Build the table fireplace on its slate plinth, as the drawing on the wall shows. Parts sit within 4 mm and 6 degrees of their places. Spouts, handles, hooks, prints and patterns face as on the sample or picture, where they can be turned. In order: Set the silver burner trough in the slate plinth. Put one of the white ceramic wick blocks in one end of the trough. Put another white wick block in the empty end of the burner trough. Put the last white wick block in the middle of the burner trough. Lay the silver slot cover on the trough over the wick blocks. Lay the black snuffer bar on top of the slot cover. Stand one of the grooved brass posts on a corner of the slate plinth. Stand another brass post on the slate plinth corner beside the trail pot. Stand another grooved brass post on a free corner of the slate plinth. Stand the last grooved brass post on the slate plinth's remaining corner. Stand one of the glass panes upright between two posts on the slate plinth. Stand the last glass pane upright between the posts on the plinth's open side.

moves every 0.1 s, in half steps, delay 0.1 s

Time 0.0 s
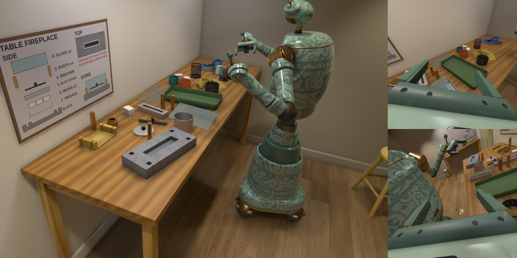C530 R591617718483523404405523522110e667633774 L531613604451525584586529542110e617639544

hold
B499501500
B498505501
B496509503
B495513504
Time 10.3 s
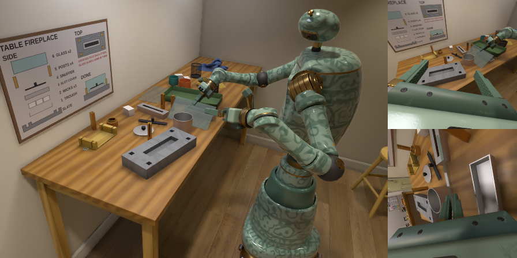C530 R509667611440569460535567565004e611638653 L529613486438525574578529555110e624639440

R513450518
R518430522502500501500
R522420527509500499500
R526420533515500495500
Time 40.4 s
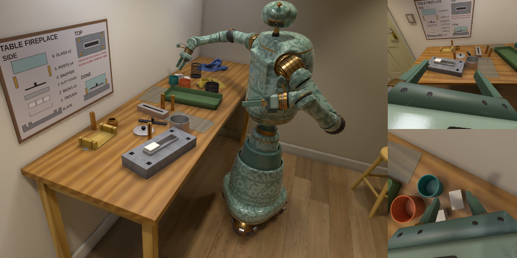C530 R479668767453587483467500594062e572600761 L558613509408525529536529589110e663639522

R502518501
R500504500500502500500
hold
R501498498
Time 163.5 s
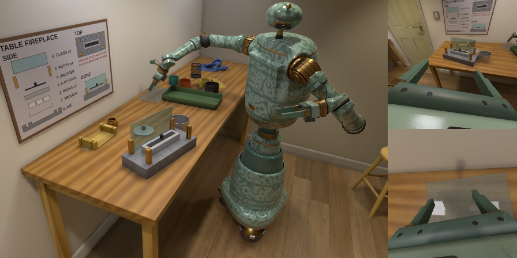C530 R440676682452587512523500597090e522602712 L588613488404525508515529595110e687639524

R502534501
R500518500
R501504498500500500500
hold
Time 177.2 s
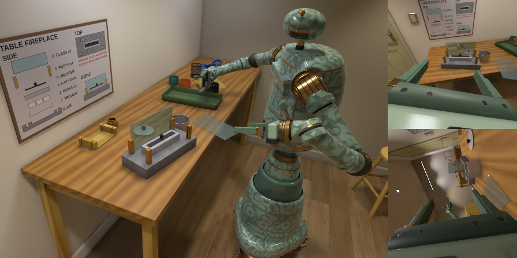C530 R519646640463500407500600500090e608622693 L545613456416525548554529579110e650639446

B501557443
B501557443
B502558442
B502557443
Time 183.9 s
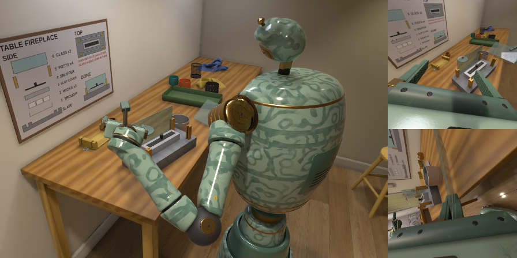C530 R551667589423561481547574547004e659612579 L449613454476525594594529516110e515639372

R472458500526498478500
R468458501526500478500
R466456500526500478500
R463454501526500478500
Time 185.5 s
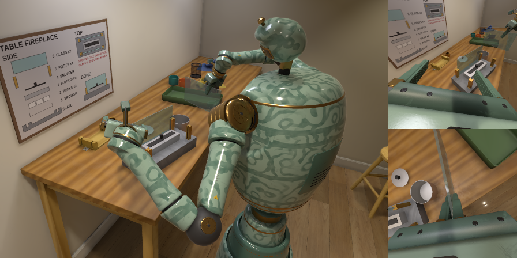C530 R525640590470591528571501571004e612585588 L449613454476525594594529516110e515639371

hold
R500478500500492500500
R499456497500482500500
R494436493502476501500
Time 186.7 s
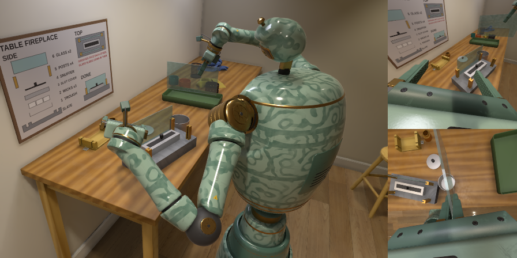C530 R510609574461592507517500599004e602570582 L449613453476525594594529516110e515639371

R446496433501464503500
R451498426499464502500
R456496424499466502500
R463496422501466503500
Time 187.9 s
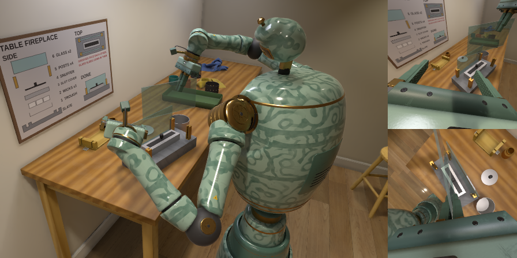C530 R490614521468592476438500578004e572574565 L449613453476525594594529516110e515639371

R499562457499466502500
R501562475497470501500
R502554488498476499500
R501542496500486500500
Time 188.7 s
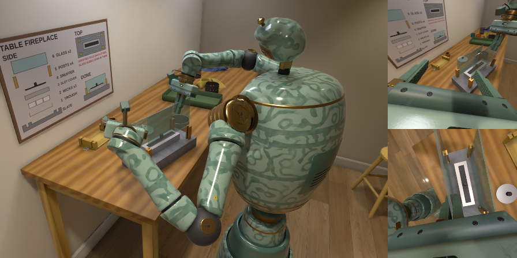C530 R489632515476592468420500560004e568585564 L449613453476525594594529516110e515639371

R503496499497500501500
hold
hold
R503498499497500501500
R504500500497498503500
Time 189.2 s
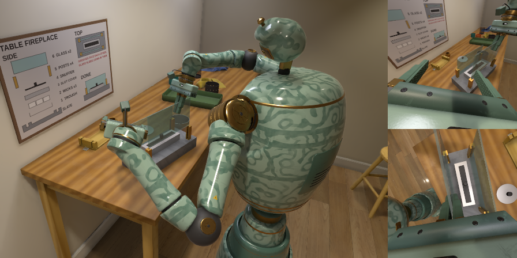C530 R489632515476591468420500560004e568585564 L449613453476525594594529516110e515639371

R504500500
R502500501
R500502500
R500504500498500499500
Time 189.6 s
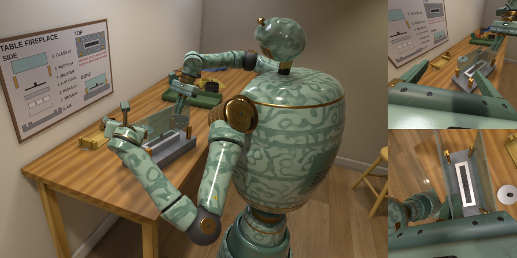C530 R490633515475591467420500560004e569586565 L449613453476525594594529516110e515639371

R502504501
R502504501
R503510499
R501518498
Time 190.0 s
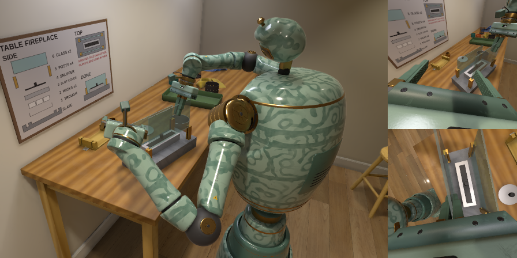C530 R490635515476591466420501560004e568588565 L449613453476525594594529516110e515639371

R501526498
R503532499
R502536501
R502538501
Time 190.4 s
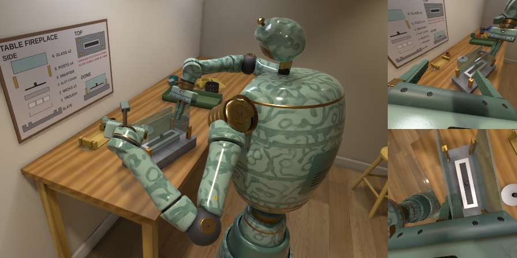C530 R490642515475591467420500560004e568592565 L449613453476525594594529516110e515639371

R501538498
R503534499
R503520499
R503508499
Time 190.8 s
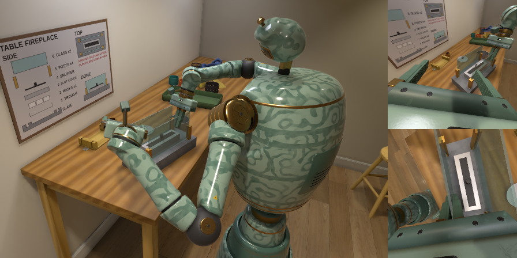C530 R490650515475591467420501560004e568596565 L449613453476525594594529516110e515639372

hold
hold
hold
R501502498497500501540
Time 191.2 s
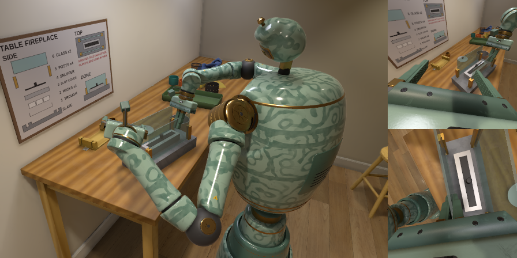C530 R490651515476591467420500560004e568596565 L449613453476525594594529516110e515639371

R501502498497500501540
R500500500497500501536
R500498500500500500500
hold
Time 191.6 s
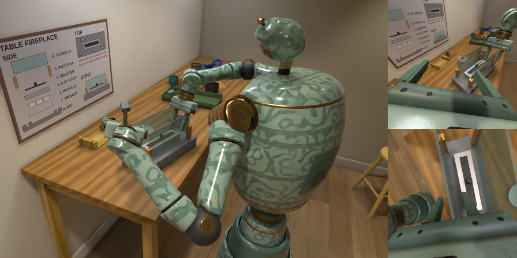C530 R490651515475591466420501560055e568597565 L449613453476525594594529516110e515639371

hold
R502496501
R502492501
R500480500
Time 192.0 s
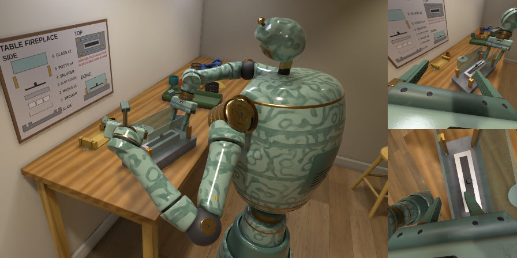C530 R490651515476591467420500560055e568596565 L449613453476525594594529516110e515639371

R500460500
R500440500
R502422501
R508414507500502500500
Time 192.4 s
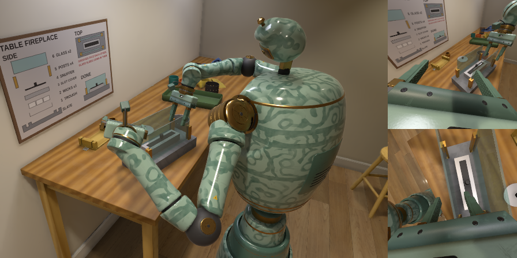C530 R490643515475591467420500560055e568592565 L449613453476525594594529516110e515639371

R518416522500508500500
R529430541500512500500
R542448559500514500500
R550462570498516499500
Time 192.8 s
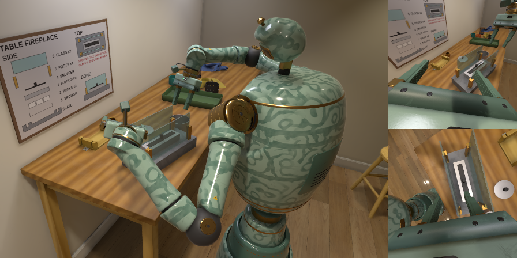C530 R493625520474591468423500564055e573581568 L449613453476525594594529516110e515639372

R557476575498516499500
R558484578500516500500e574504547
R558490579501516498500e572504540
R556496577501514498500
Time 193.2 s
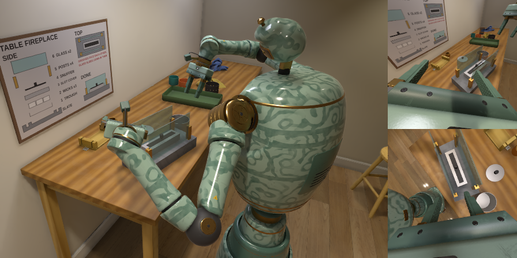C530 R507619538469591472433500574055e593579581 L449613453476525594594529516110e515639372

R555498574501514498500
R551500568501514498500
R544500559500512500500
R535500548500508500500
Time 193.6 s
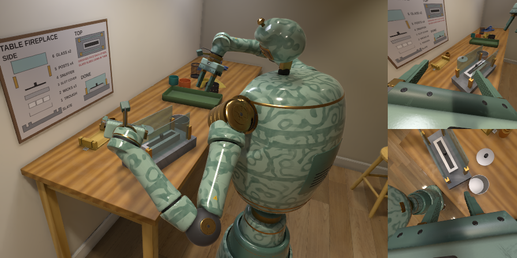C530 R517618552467591475440500580055e604580585 L449613453476525594594529516110e515639372

R527498536501506498500
R517498523501506498500
R507500509
R502500501500500500500
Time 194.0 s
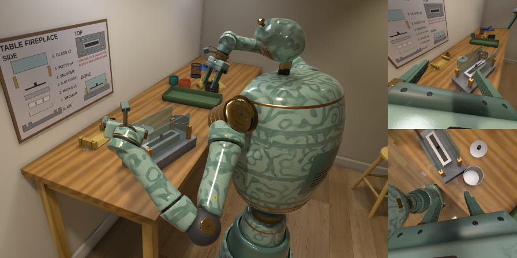C530 R523618561465591477445500584055e612580587 L449613453476525594594529516110e515639372

hold
hold
hold
hold
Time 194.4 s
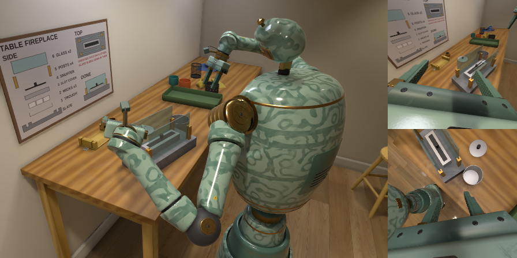C530 R524618561465591477445501584055e613580587 L449613453476525594594529516110e515639372

hold
hold
hold
hold
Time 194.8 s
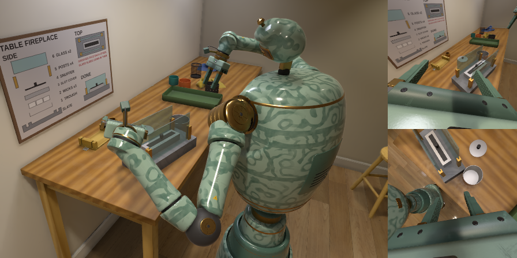C530 R524618561465591477445501584055e613580587 L449613453476525594594529516110e515639372

done
